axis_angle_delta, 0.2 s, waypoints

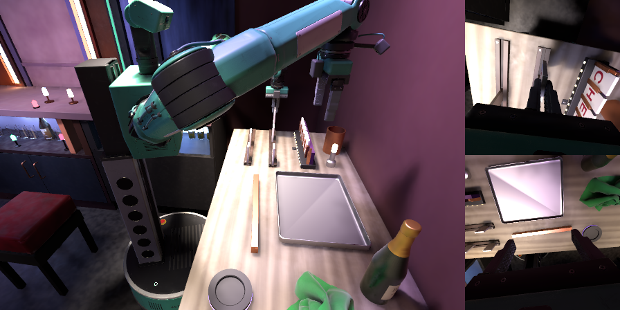R 526 -411 401, 0 0 -100, -23 -97 0, 96. L 626 201 155, 0 0 -100, 95 -30 0, 7. Base. Camera 207 -924 614, 14 84 -53, 99 -17 -1

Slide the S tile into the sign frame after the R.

right position: -1.7 0.8 -2.2; rotation: 0.00 0.01 -1.00 9.4; gripper: 9.1
left position: 0.6 -3.3 3.7; rotation: 0.67 0.52 -0.54 0.1; gripper: 0.4
